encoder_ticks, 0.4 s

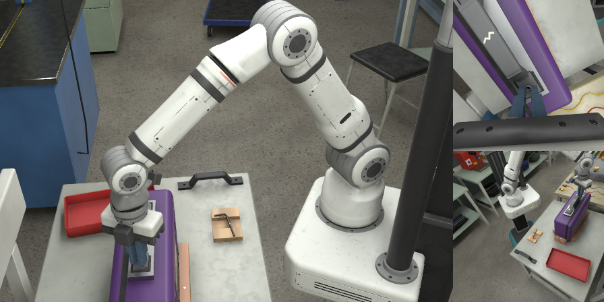R joints -49 27 101 0 53 -44, 408 400 973, 0 0 -100, -100 -5 0, 8. Torso joints 479. Base. Camera -68 1035 1793, 32 -74 -59, -92 -39 -2
1491,2350,3193,2050,2651,1550,8,479,0,0,2048

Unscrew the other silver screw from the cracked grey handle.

1490,2341,3206,2052,2645,926,0,479,0,0,2048
